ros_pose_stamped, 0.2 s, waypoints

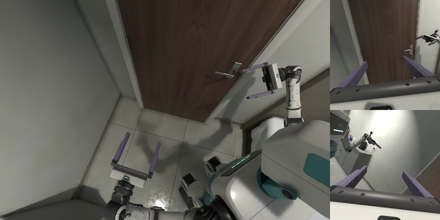R 421 -280 1146, 25 97 -7, 89 -20 41, 128. L 423 310 1156, 68 -73 -7, -73 -68 4, 128. Camera 265 311 1779, 34 -22 -91, -50 -87 2
right_pose: {position: {x: 0.4214, y: -0.2795, z: 1.1456}, orientation: {x: -0.472, y: -0.559, z: -0.615, w: 0.295}}
right_gripper: {position: 0.1280}
left_pose: {position: {x: 0.4228, y: 0.3096, z: 1.1560}, orientation: {x: 0.675, y: -0.281, z: 0.620, w: 0.285}}
left_gripper: {position: 0.1280}

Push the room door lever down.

right_gripper: {position: 0.1250}
left_gripper: {position: 0.1230}
